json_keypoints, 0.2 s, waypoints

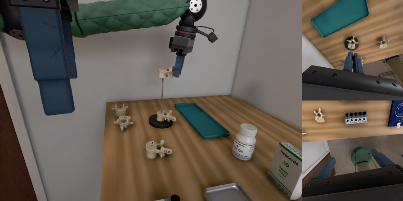R 637 77 289, 0 0 -100, 0 -100 0, 110. L 962 392 213, -10 10 -99, -71 -70 0, 6. Camera 659 -124 337, 34 87 -37, 93 -36 2
{"right": {"points": [636.9, 76.8, 408.8, 636.6, 141.6, 288.7, 636.7, 11.6, 288.9]}, "left": {"points": [973.5, 379.7, 332.0, 952.4, 382.4, 213.1, 970.8, 400.7, 213.1]}}

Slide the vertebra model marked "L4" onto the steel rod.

{"right": {"points": [636.8, 77.0, 409.1, 636.7, 141.8, 289.0, 636.7, 11.8, 289.1]}, "left": {"points": [972.5, 379.4, 321.9, 953.5, 384.3, 203.1, 967.7, 398.4, 203.1]}}
